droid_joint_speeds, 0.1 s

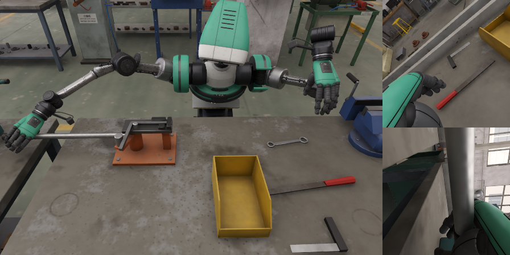R joints -18 130 -33 48 -113 -24 -134, 582 -826 48, 30 -69 -66, 95 17 25, 22, tips 15 28 124, 21 65 125, 4 65 125, -12 66 122, -27 68 109. L joints 119 45 -41 91 68 -116 32, 565 264 242, 1 0 -100, -100 0 -1, 96, tips 15 12 123, 21 -106 124, 4 -106 125, -13 -107 122, -28 -104 102. Torso joints 76. Camera 1270 -165 707, -77 1 -64, 1 100 0

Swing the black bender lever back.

[0.00, 0.00, 0.00, 0.00, 0.00, 0.00, 0.00, 0.93, -0.003, 0.010, -0.006, 0.000, 0.000, 0.000, 0.000, 0.000, 0.000, 0.000, 0.000, 0.000, 0.000, 0.000, 0.000, 0.00, 0.00, 0.00, 0.00, 0.00, 0.00, 0.00, 0.00, 0.000, 0.000, 0.000, 0.000, 0.000, 0.000, 0.000, 0.000, 0.000, 0.000, 0.000, 0.000, 0.000, 0.000, 0.000, 0.000]
